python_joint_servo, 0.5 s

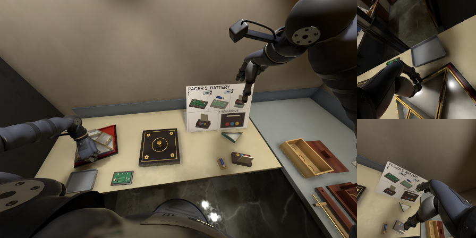R joints 88 35 -53 117 65 -113 67, 492 -127 447, 0 0 -100, 100 0 0, 96, tips 15 -12 123, 21 106 124, 4 106 125, -13 107 122, -28 104 102. L joints 44 84 -79 86 105 -77 -149, 300 527 43, 14 9 -99, 80 58 17, 5, tips 14 -36 124, 23 -56 125, 6 -57 125, -10 -43 56, -22 -42 51. Torso joints 771. Base. Camera 126 15 679, 63 12 -76, 19 -98 0
right.servo_j([1.531, 0.604, -0.929, 2.036, 1.138, -1.973, 1.161])
right.gripper.move(0.096)
right.move_thumb(0.015, -0.012, 0.123)
right.move_index(0.021, 0.106, 0.124)
right.move_middle(0.004, 0.106, 0.125)
right.move_ring(-0.013, 0.107, 0.122)
right.move_little(-0.028, 0.104, 0.102)
left.servo_j([0.766, 1.459, -1.384, 1.501, 1.829, -1.343, -2.601])
left.gripper.move(0.005)
left.move_thumb(0.014, -0.036, 0.124)
left.move_index(0.023, -0.056, 0.125)
left.move_middle(0.006, -0.057, 0.125)
left.move_ring(-0.010, -0.043, 0.056)
left.move_little(-0.022, -0.042, 0.051)
torso.move(0.771)
base.move(0.000, 0.000, 0.000)

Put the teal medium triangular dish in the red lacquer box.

left.servo_j([0.771, 1.468, -1.379, 1.512, 1.830, -1.351, -2.596])
left.gripper.move(0.015)
left.move_thumb(0.015, -0.032, 0.124)
left.move_index(0.023, -0.061, 0.125)
left.move_middle(0.006, -0.061, 0.125)
left.move_ring(-0.010, -0.040, 0.062)
left.move_little(-0.022, -0.040, 0.056)
